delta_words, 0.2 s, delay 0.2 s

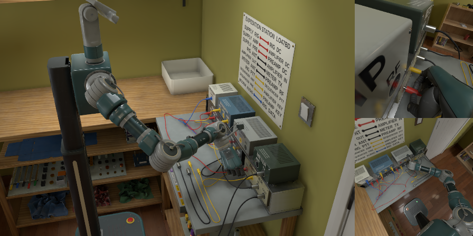R 269 1003 1218, 39 91 17, 21 9 -97, 0, tips 17 35 105, 19 57 107, 7 44 70, -10 40 62, -21 39 56. Base. Camera 1031, -1 51 86, 100 1 0

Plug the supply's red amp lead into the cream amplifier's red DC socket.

R right 10 up 3 away 5 cw 4 close 1t503520488i504480486m500500497r500500497l500500497 B500500500
